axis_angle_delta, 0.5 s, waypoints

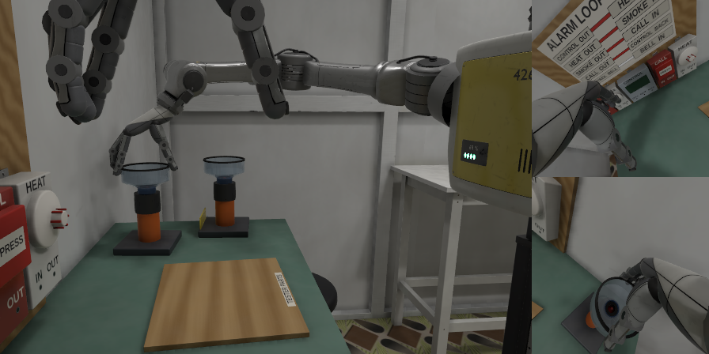R 724 -384 195, -2 2 -100, 100 1 -2, 104, tips 8 -14 132, 26 112 135, 6 111 135, -12 108 131. L 636 260 348, 0 0 -100, -100 0 0, 104, tips 9 10 133, 25 -112 135, 7 -113 135, -11 -113 131. Base. Camera 639 525 347, -21 -96 -19, -98 22 1

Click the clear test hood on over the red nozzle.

right position: -1.2 0.2 3.8; rotation: 0.07 0.73 0.68 0.8; thumb: -0.1 -0.5 -0.3; index: -0.1 1.0 -0.5; middle: 0.0 1.0 -0.5; ring: 0.0 1.1 -0.3
left position: 0.0 0.0 0.0; rotation: -0.32 -0.94 -0.11 0.1
base: 0.0 0.0 0.0
